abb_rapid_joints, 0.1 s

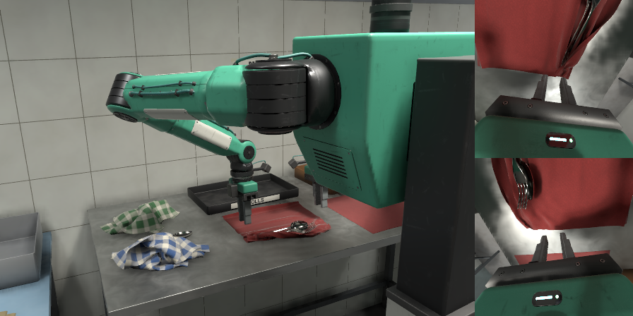R joints 73 45 -104 114 74 -74 -13, 446 -187 61, -11 0 -99, 99 -8 -11, 26. L joints 88 25 -121 106 85 -61 -13, 470 88 60, -10 1 -99, -99 9 10, 26. Torso joints 781. Base. Camera -508 642 567, 85 -46 -27, -48 -87 -3
T_ROB_R: MoveAbsJ [72.9,44.9,-103.7,114.0,73.7,-73.8,-13.1], vmax, fine, tool0;
T_ROB_R: g_MoveTo 25.9;
T_ROB_L: MoveAbsJ [87.8,24.8,-121.0,105.8,84.5,-61.1,-13.4], vmax, fine, tool0;
T_ROB_L: g_MoveTo 25.8;
Set_torso [780.6];
Set_base [0.0,0.0,0.0];

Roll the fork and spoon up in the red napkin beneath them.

T_ROB_R: MoveAbsJ [72.4,46.3,-104.7,119.7,68.9,-73.9,-7.7], vmax, fine, tool0;
T_ROB_L: MoveAbsJ [88.8,26.0,-122.8,111.9,79.1,-60.0,-6.6], vmax, fine, tool0;
